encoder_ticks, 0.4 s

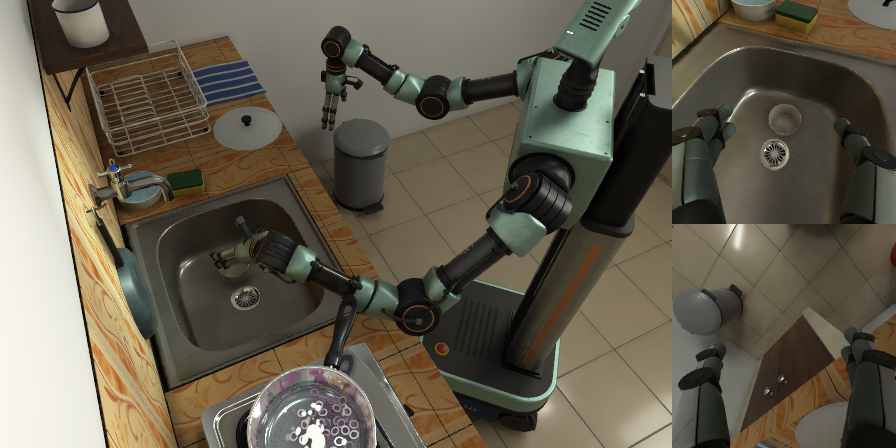R joints 57 0 58 0 -116 -90, 656 -237 846, 0 0 -100, 0 100 0, 126, tips 0 -75 146, 12 74 147, -12 74 147. L joints 32 31 81 56 -72 57, 695 353 855, 66 -38 -65, -50 -87 0, 112, tips 0 65 146, 12 -64 147, -12 -64 147. Torso joints 572. Camera 208 1015 1866, 22 -61 -76, -94 -34 0
2698,2047,2713,2047,733,1024,126,0,-75,146,12,74,147,-12,74,147,2412,2397,2972,2679,1225,2695,112,0,65,146,12,-64,147,-12,-64,147,572

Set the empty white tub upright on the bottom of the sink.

done
